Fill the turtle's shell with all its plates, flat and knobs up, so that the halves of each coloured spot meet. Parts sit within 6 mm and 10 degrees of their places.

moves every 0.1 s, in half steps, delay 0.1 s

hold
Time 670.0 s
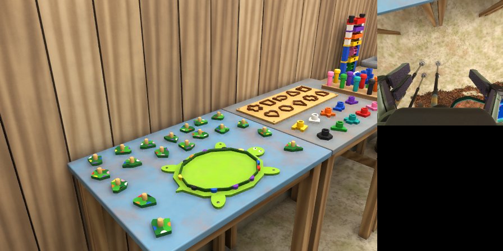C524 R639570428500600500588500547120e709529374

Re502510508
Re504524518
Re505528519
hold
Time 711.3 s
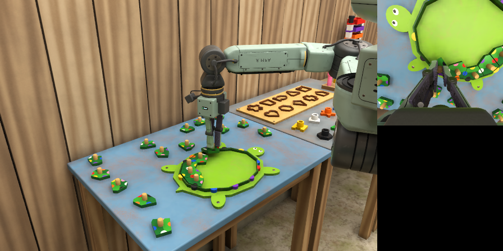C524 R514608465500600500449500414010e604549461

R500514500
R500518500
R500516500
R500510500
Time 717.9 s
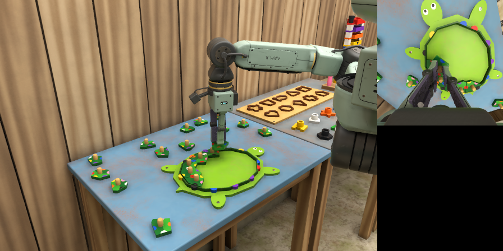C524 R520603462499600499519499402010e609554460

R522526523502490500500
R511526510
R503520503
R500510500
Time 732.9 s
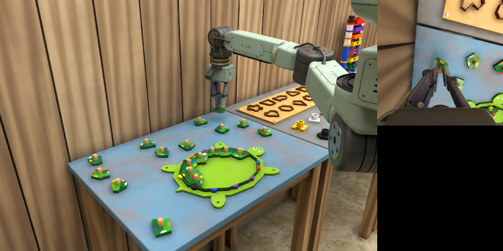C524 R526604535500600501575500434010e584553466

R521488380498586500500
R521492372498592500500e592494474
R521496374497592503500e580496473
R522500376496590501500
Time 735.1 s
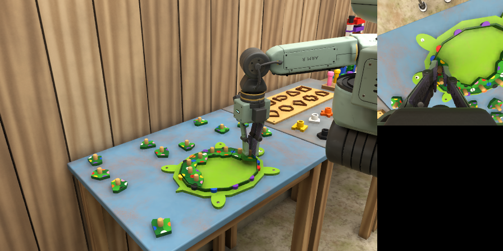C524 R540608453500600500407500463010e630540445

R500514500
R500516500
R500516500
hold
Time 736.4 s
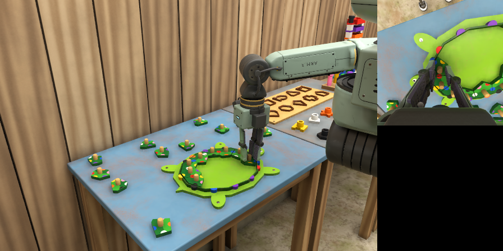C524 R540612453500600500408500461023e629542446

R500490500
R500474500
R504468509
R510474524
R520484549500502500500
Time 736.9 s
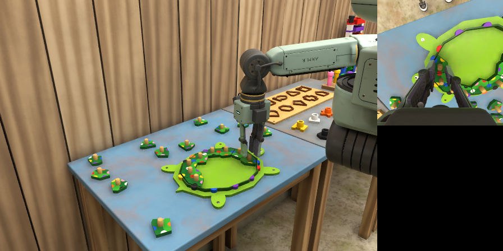C524 R540608453500600500408500461023e630540445

R532490573500504500500
R542494597500504500500
R550496615500506500500
R552498623
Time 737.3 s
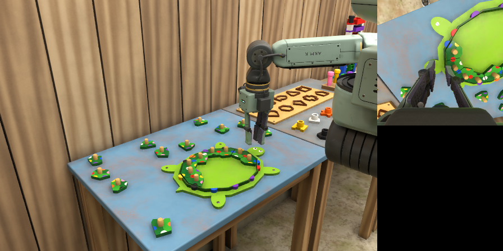C524 R547606470499600499407499464023e634542442

R555502627502506500500
R550506614501506498500
R541508595e489520515
R529508571502502500500e491518513
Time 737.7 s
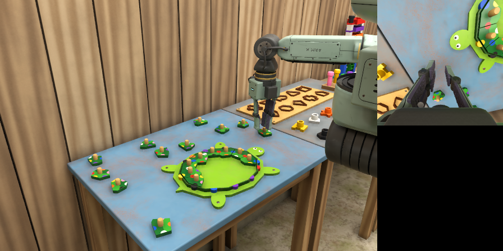C524 R557606492500600499405499467023e633544443

R517510545
R509510522
R502512508
R500510502
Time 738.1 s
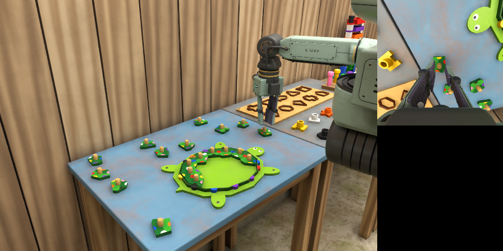C524 R562608503500600499405499468023e631547446

R498504500
hold
hold
R498512500
R499524502
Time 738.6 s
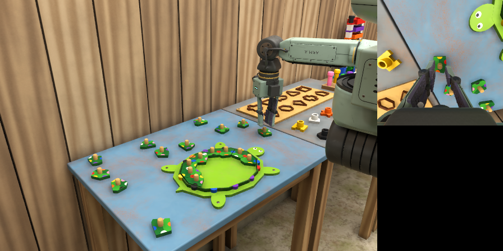C524 R562609503500600500405500468023e631548446

R499528502
R500520500
R502510500
hold
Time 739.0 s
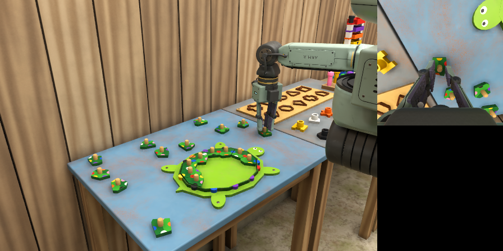C524 R561614503500600500405500468022e631550446

R500500500
hold
R500500500500502500485
R500500500
R500500500500500500500
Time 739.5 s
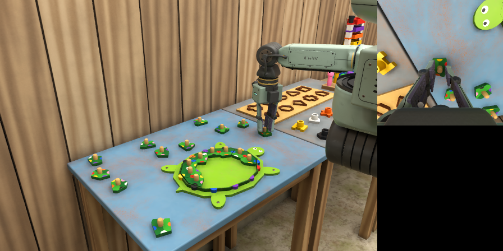C524 R561614503500600500405500469022e632550446

hold
hold
hold
R500498500
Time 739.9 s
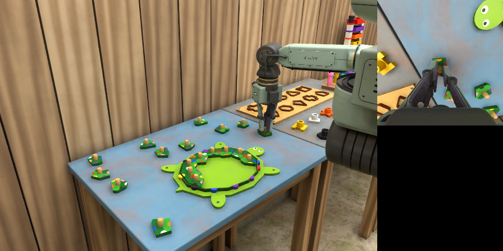C524 R561614503500600500405500469011e632550446

R500486500500500500496
R500470498500498500504
R496456491500488500500
R493450479500476500500
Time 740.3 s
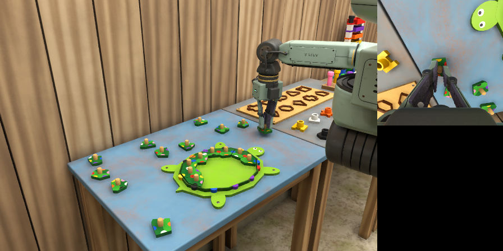C524 R561610503500600500405500467010e631549446

R485456464500458500500
R482466449500440500500
R476480436500424498500
R475486428500414500500
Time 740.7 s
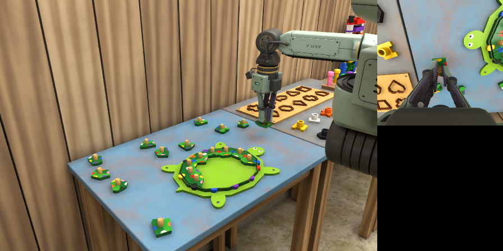C524 R558602495500600501422500438010e633545444

R472492425498410500500
R472494425498408500500
R472498425498408499500
R474500424498410499500
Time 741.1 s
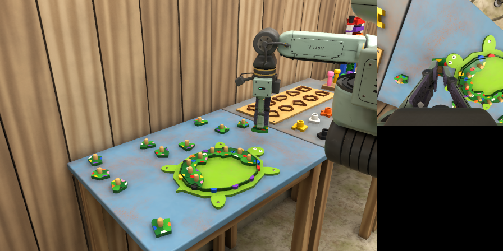C524 R552600479500600501475501403010e635546443

R472500425498410500500
R472502425498410500500
R472504425498410500500
R472506425498410500500
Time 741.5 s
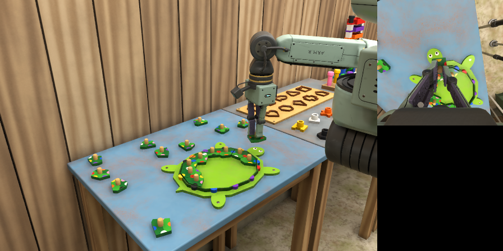C524 R546600464500600500539500408010e634549444

R472508425500410500500
R472510426500414500500e479530524
R477510438498424500500
R483512453498442500500
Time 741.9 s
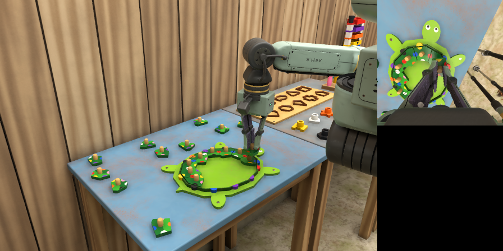C524 R541602448500600501586501448010e631553447

R488520468498460500500
R491528480500476500500
R496528491500488500500
R500520498
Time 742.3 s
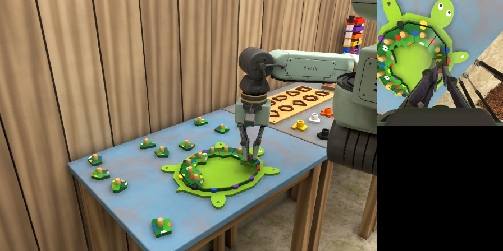C524 R538606442500600500596500472010e628558450

hold
R500502500
hold
hold
R500502500500510500500
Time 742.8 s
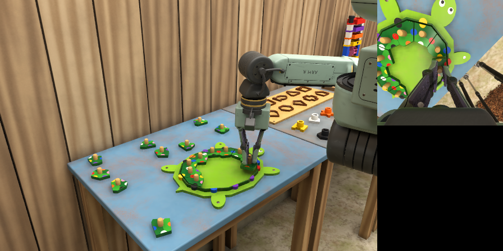C524 R538608442500600500596500473010e628559450

R500504500500516500500
R500510500500512500500
R500514500
R500518500
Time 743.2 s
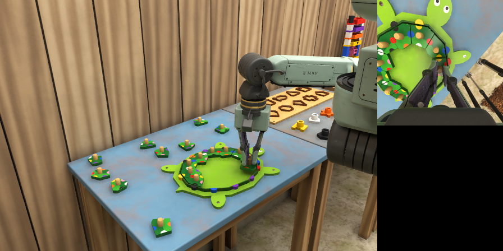C524 R538610442500600500594500465010e628559450

R500516500
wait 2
R500502500
hold
R500502500500500500512
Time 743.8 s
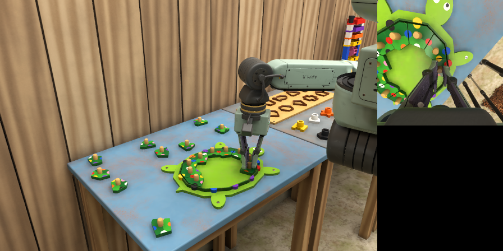C524 R538612442500600500594500466010e628560450

hold
hold
hold
R500496500
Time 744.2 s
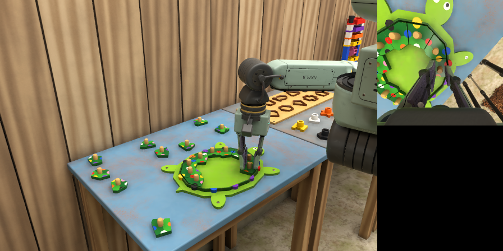C524 R538612442500600500594500465023e628561450

R500484500
R498470500
R485470508500502500500
R467478516500504500500
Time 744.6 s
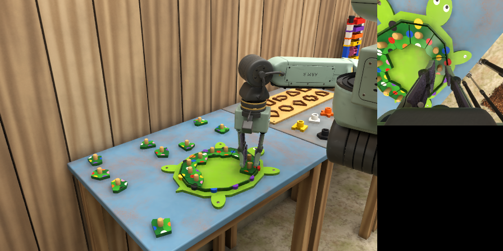C524 R538609442500600500594500466023e628559450

R437486529500506500500
R413488539500508500500
R391492551500510500500
R380494558500512500500
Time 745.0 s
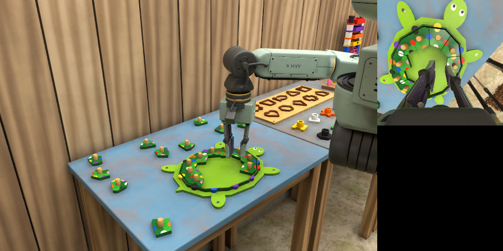C524 R527605448500600500592500462023e616555457

R374498559500512500500
R374500557500510502500
R374504559502510501500
R380508558502512501500
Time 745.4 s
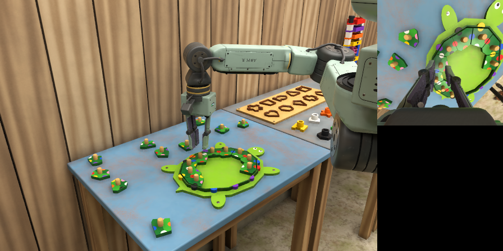C524 R501605460501600499589499455023e591552465

R393510550502510501500
R417510538502508501500
R443510528
R467510518
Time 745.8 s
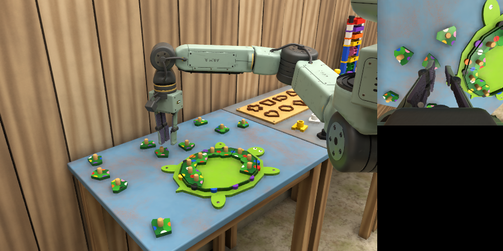C524 R479606470501600499586499449023e569552466

R486512510
R495512503
R500508500500502502500
hold
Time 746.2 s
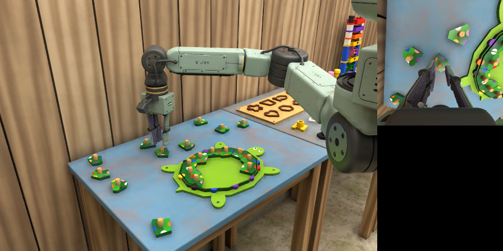C524 R475609472500600500585499448023e565554465

hold
hold
R502514500
R502526500
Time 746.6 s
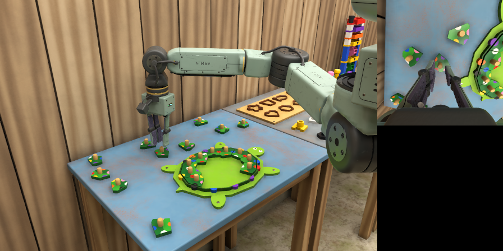C524 R475609472500600500585500447023e565554465

R502528500
R500518500
R500510500
hold
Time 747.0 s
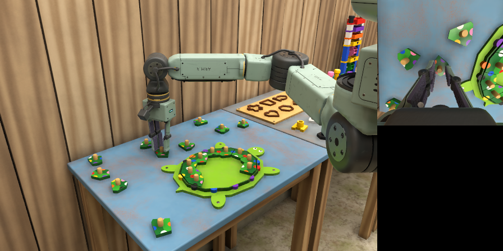C524 R475614472500600500585500447023e566556466

hold
hold
R500500500500500500485
hold
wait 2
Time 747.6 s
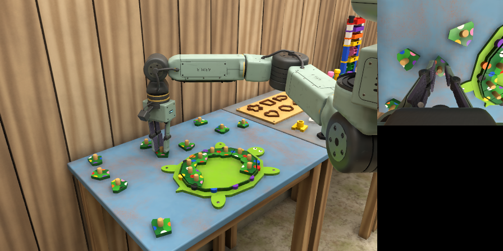C524 R475614472500600500585500447019e566556466

hold
hold
R500498500500500500496
hold
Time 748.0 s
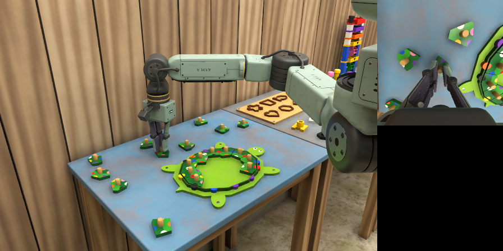C524 R475614472500600500585500447011e566556466

R500492500
R500478500
R507462494500502500500
R521452485500510500500
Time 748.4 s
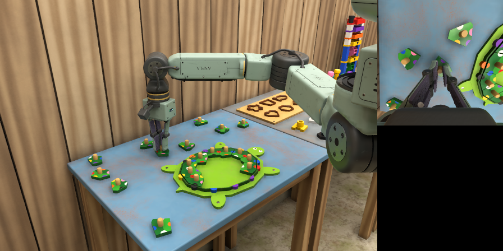C524 R475612472500600500585500447011e566555466

R542454471500520500500e539480501
R565462456500532498500e564484501
R585476443500540498500
R601486433500548498500
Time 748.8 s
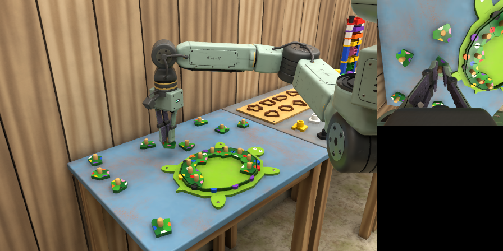C524 R486602465500600501575501434011e578550466

R612496426498554499500
R613500423498554499500
R615504421498554499500
R613506422498554499500
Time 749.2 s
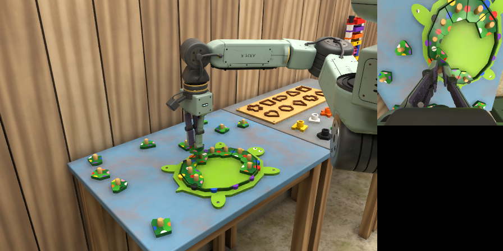C524 R505601452500600501550501413011e595548463

R603508430498550499500
R583508443498542499500
R563514456498532499500
R541524472498520500500
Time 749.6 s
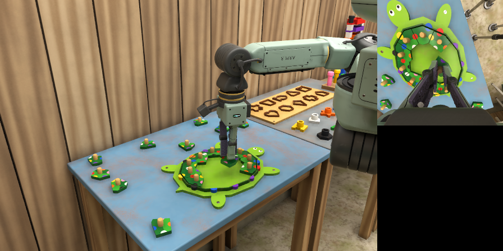C524 R527603436500600501515501401011e617545455

R521528485498510500500
R507524494
R502516500
hold
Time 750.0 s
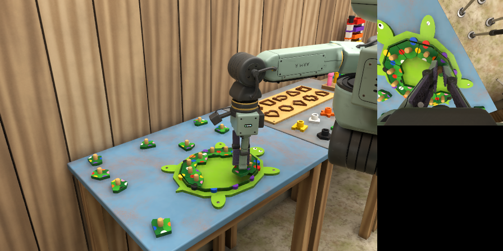C524 R531607433500600500508500400011e620547454

hold
hold
R500502500500504500500
R500504500500508500500
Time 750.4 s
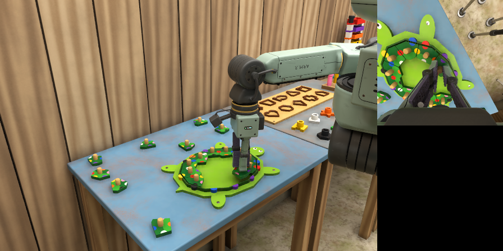C524 R531608433500600500508500400011e620547454

R502508500
R502514500
R500518500500502500500
R500518500
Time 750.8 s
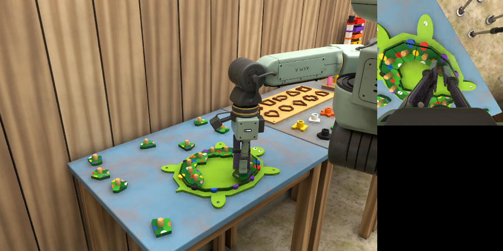C524 R532611433500600500504500400011e620548454

R500510500
hold
hold
R500502500500500500512
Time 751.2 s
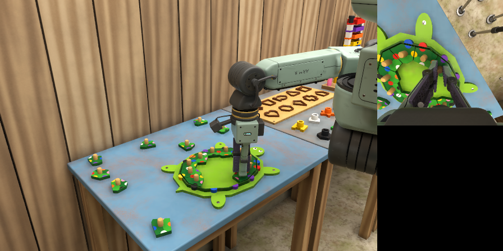C524 R532612433500600500504500400010e620549454

hold
hold
hold
R498496500
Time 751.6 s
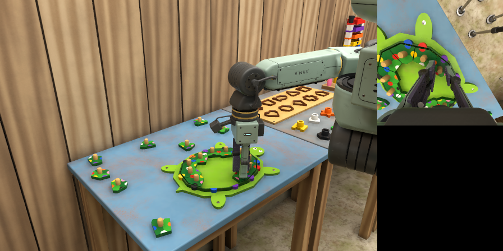C524 R532613433500600500504500400023e620549454

R499482502
R499470502
R486470512
R469478524500498500500
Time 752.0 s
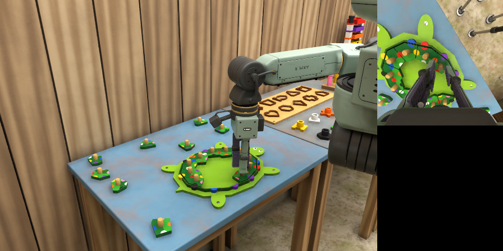C524 R531608434500600500504500400023e620547454

R442484543
R421490558500496500500e425500532
R402492573500496500500e410504536
R390494582500494500500e397504533
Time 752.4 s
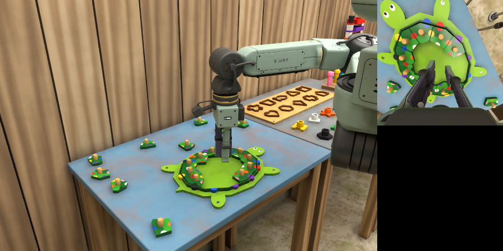C524 R518605444500600500506500400023e610546458

R385494585e393504528
R381496588502494501500
R383500588502494501500
R383504588502494501500
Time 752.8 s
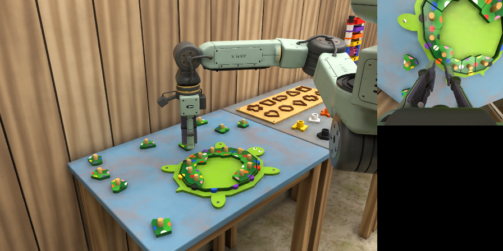C524 R494604461500600499510499400023e587547464

R385508585502496501500
R385510585502496501500
R404510572502496501500
R422510560
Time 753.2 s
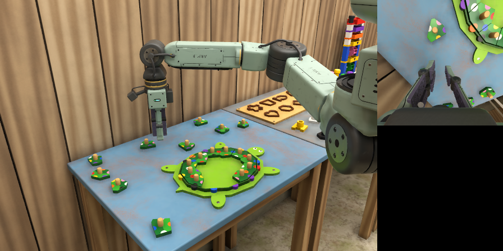C524 R471606479501600499513498401023e563549464

R450510539
R471510523502498501500
R486512512
R495512505
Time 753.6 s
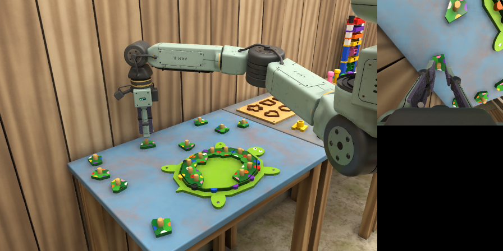C524 R462607486501600499514499401023e548551461

R500508502502500501500
hold
hold
hold
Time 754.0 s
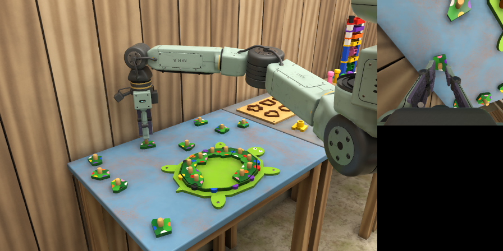C524 R461609486500600500515500401023e548552461

R500512500
R500524500
R500528500
R500520500
R500510500
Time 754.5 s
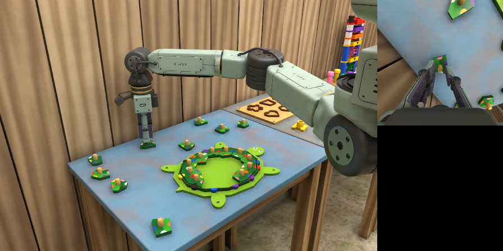C524 R461613486500600500515500401023e548554462

R500504500
hold
hold
R500500500500500500485
hold
